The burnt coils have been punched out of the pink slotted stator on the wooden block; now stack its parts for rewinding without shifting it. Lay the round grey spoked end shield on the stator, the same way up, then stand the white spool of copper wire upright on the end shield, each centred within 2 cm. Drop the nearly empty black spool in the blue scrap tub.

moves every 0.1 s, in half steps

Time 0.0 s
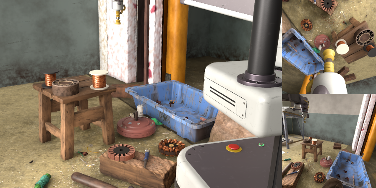C518 R479536579500600500404500473040e496491560

hold
R492508502
R477520507
R454536515
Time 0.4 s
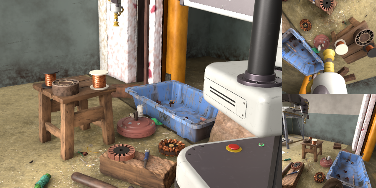C518 R476539580500600500404500473040e494493561

R434552522
R420564525
R412570527
R409572528
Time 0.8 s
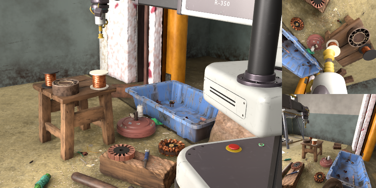C518 R462550584500600500404500473040e479503567

R411572529
R409572528
R409574528
R414574528
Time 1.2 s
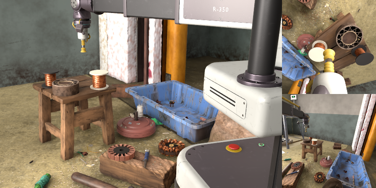C518 R441567591501600500404501473040e461516573

R418574526
R430566521
R449552516
R471532511
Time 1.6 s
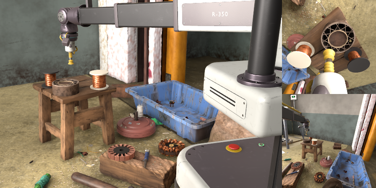C518 R428580595500600500404500473040e447528579

R488514505
R497502501
hold
hold
R493516500
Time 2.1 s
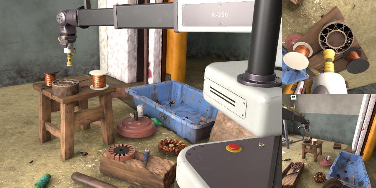C518 R427581596500600500404500473040e446530579

R482536503
R474560505
R471574506
R479572504
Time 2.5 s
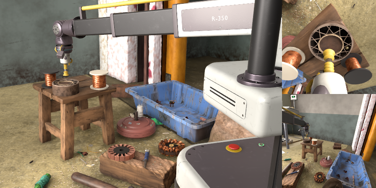C518 R422591597500600500404500473040e441540581

R490560501500500500460
R498542499
R500530500
R502514501
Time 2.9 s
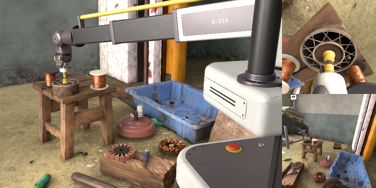C518 R421601597500600500404500473000e440548581

R502508501
hold
hold
R503490499
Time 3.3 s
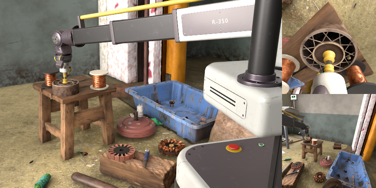C518 R421601597500600500404500473000e440548581

R506472497
R514454492
R520450486
R516464488
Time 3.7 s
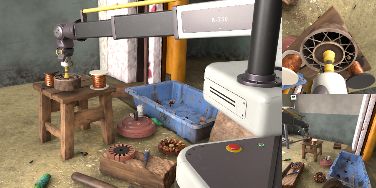C518 R424593595500600500404500473000e443542579

hold
hold
hold
R513496489
R532496477
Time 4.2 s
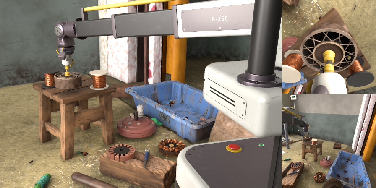C518 R425592595500600500404500473000e444540578

R554494462
R568492452
R579490444
R584490440
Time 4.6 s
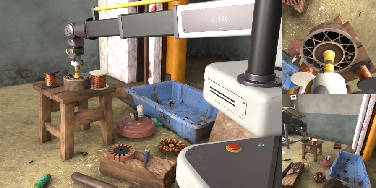C518 R436591586500600500404500473000e457539569

R587490438
R585490438
R586492439
R585498441
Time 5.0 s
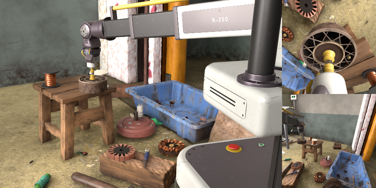C518 R453590574500600500404500473000e474537556

R582506444
R575512447
R559516458
R540516470
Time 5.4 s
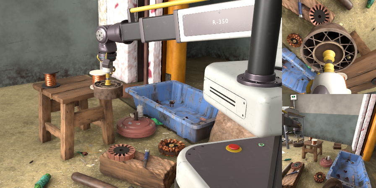C518 R470592562500600500404500473000e489539545

R520510486
hold
hold
hold
R504516498
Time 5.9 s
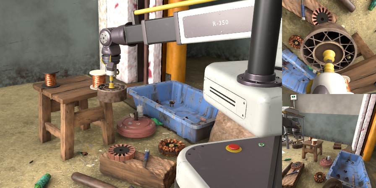C518 R473594559500600500404500473000e492540543

R509538493
R515564490
R520582486
R521594484
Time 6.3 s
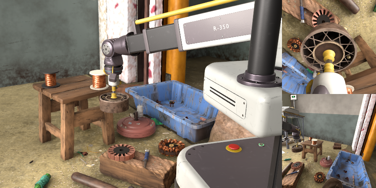C518 R476606558500600500404500473000e494551541

R522600483
R522600483
R521600484
R519598488
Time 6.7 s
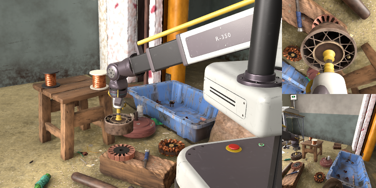C518 R480627554500600500404500473000e497569538

R515592490
R509572493
R502550497
R501532498
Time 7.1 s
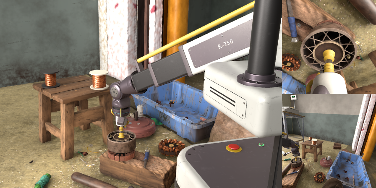C518 R482643553500600500404500473000e499582538

R500522500500500500530
R500512500
hold
hold
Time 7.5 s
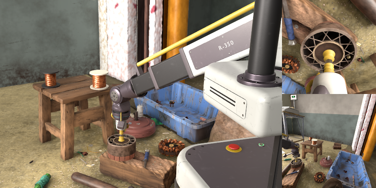C518 R482646553500600500404500473040e499585538

hold
hold
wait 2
R500484500
R499466502
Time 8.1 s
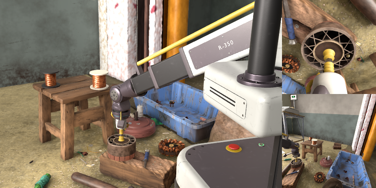C518 R482645553500600500404500473040e499584538

R498438508
R494418515
R490402524
R485396533
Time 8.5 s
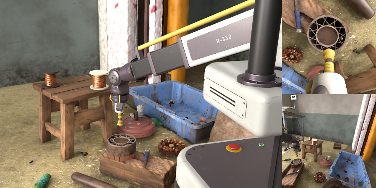C518 R481627556500600500404500473040e498571540

R481398544
R476402553
R473406563
R470410568
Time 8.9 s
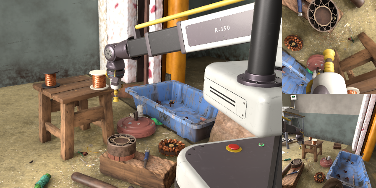C518 R476607568500600500404500473040e494554549

R468418571
R467424576
R464428581
R462432584
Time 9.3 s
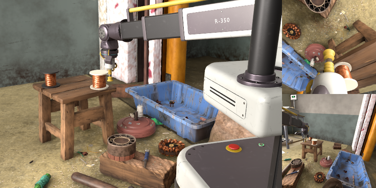C518 R469591583500600500404500473040e487540564

R461440586
R460446592
R460460592
R461472591
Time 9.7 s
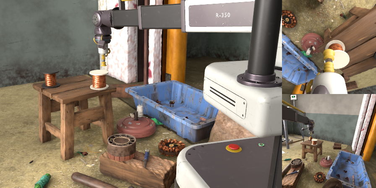C518 R461581602500600500404500473040e478531581

R468488574
R478500554
R487504530
hold
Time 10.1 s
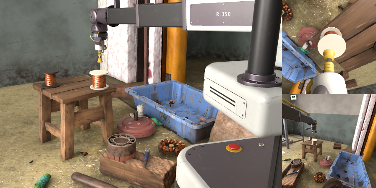C518 R457580612500600500404500473040e473530593

hold
hold
R493518512
R488536525
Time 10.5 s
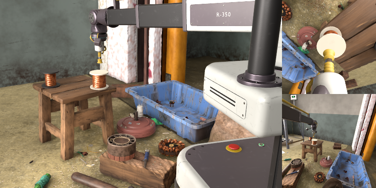C518 R456583613500600500404500473040e473531594

R488556528
R493560519500500500460
R497554510
R499538502
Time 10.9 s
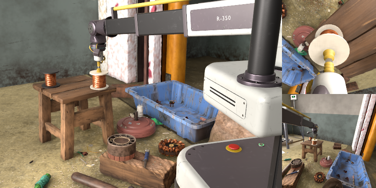C518 R455594617500600500404500473000e471541598

R500518500
hold
hold
R501492498
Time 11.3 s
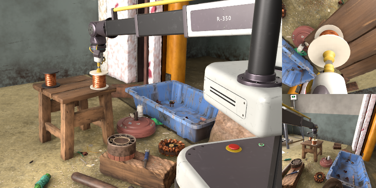C518 R455594617500600500404500473000e471542598

R503474495
R507456483
R510448476
R509460480
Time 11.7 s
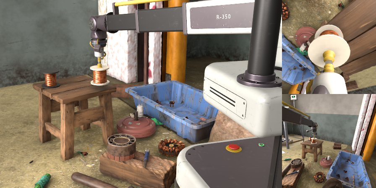C518 R456587614500600500404500473000e472536595

hold
hold
hold
R508492482
R517488459
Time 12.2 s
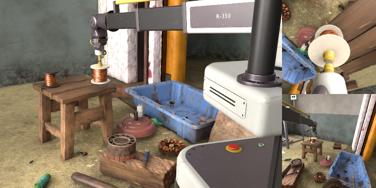C518 R457586613500600500404500473000e473535593

R530484432
R538484416
R544484405
R546486397
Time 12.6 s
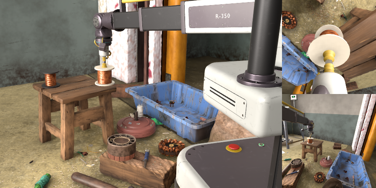C518 R463584599500600500404500473000e481532577

R546494397
R545504395
R545518399
R543532402
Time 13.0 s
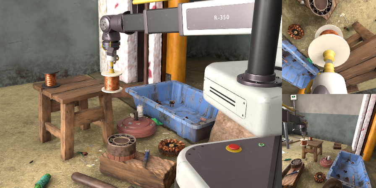C518 R473585575500600500404500473000e491533557

R540550412
R534566425
R527582442
R521586457
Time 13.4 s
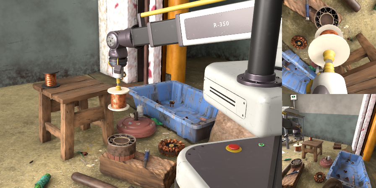C518 R480596560500600500404500473000e498544542

R513572473
R507554483
R501526494
hold
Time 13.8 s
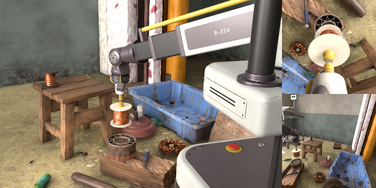C518 R482611555500600500404500473000e500555538

R500496500
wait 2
R502522497
R503550495
R503568495
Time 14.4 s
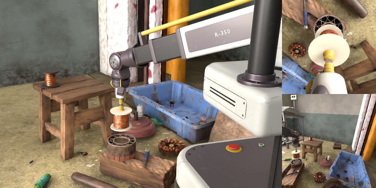C518 R482614554500600500404500473000e500559538

R502566497
R499550497
R500534500500500500530
R500514500
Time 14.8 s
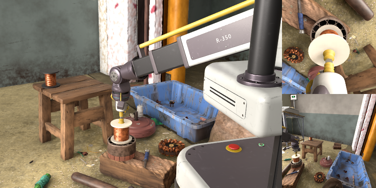C518 R482627554500600500404500473000e499569538

hold
hold
hold
hold
R499484502
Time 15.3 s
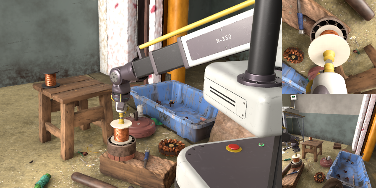C518 R482628554500600500404500473040e499570538

R494464506
R478440517
R460426532
R443422546
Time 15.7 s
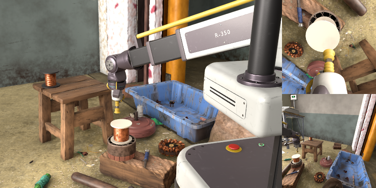C518 R477615558500600500404500473040e496561541

R431424555
R423428560
R422434561
R420438565
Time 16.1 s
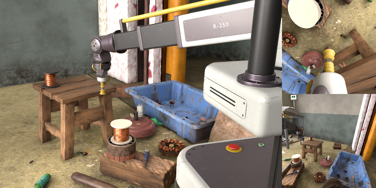C518 R462601571500600500404500473040e482548553

R418442565
R416444569
R416448569
R413452570
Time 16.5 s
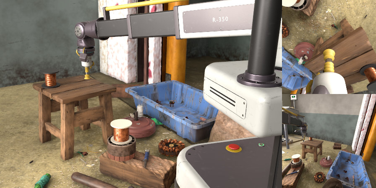C518 R447591583500600500404500473040e465539566

R413456570
R412460571
R412464571
R409468572
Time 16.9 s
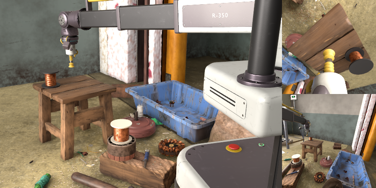C518 R426582599500600500404500473040e447532581

R409476572
R409486572
R417492567
R431502555
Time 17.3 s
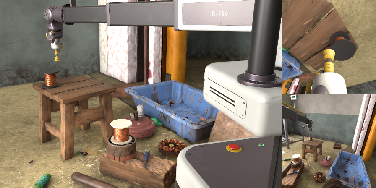C518 R409579614500600500404500473040e429529596

R452510539
R473510522
hold
hold
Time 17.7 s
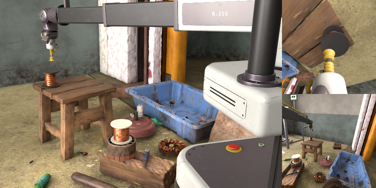C518 R404580618500600500404500473040e422530601

hold
hold
R493510508
R486522513
R478540517
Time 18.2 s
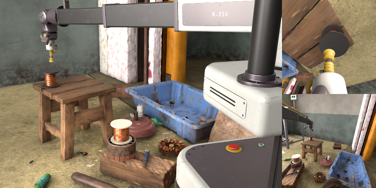C518 R402583619500600500404500473040e421532602

R478550517
R484550512
R495542504500500500460
R500530500
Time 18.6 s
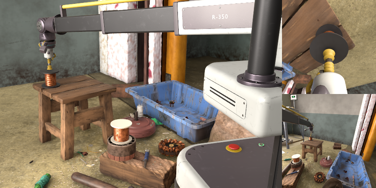C518 R399591621500600500404500473040e418541605

R500524500
R500514500
hold
hold
